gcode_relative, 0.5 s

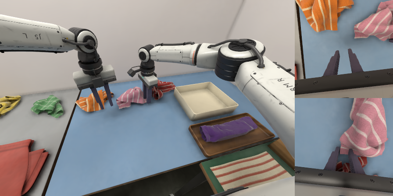R 593 -139 20, 0 1 -100, 98 20 0, 31. L 523 68 99, 0 0 -100, 24 -97 0, 29. Base. Head -15 42. Camera 151 -22 438, 72 -19 -67, -26 -97 0

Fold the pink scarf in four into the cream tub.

T1 G91 G1 X0.9 Y0.3 Z-6.6 A0.0 B0.0 C0.0 S28.0
